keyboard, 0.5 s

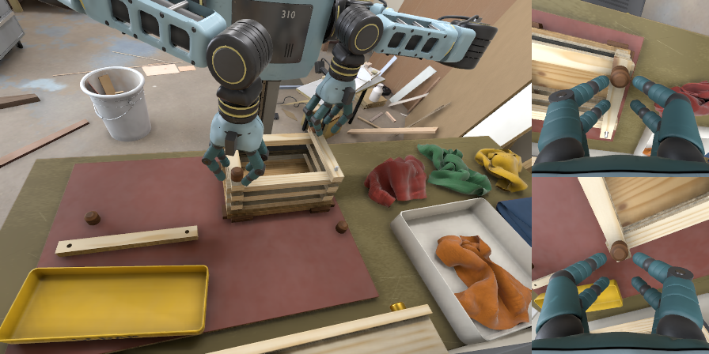R -14 365 322, 0 100 0, 99 0 -16, 32, tips 18 -25 131, 19 23 130, -19 23 130, -19 -23 131. L 191 377 507, 0 100 0, 92 0 40, 28, tips 18 23 131, 19 -21 130, -19 -22 130, -19 22 131. Base. Camera 551, 9 76 65, 99 -12 0

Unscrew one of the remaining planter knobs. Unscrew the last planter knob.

R> f19 w1 z2 index 0 -1 0 middle 0 -1 0 ring 0 0 1 L> f7 s1 z5 index 0 1 0
